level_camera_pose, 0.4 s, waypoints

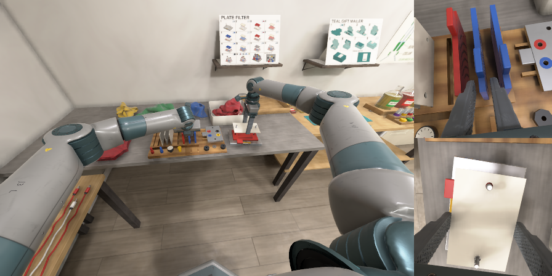R 244 513 694, 0 100 0, 2 0 100, 99. L -107 515 626, -6 82 57, 99 0 11, 23. Base. Head -18 41. Camera 611, 0 66 75, 100 0 0
R561628424500600500502500600099 L473629406494582557599500511023 B500500500 E500500

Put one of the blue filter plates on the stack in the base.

R561641424500600500502500600089 L473630407494582557599500511000
